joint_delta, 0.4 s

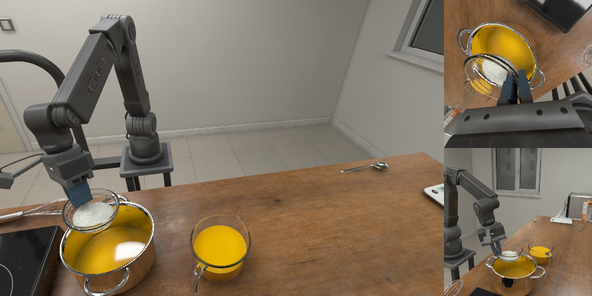R joints 16 6 108 13 56 -151, 375 -121 1077, 23 12 -97, -74 -62 -25, 7. Camera 831 71 1487, -80 22 -56, 24 97 4

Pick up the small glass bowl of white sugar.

R403537454251601628493
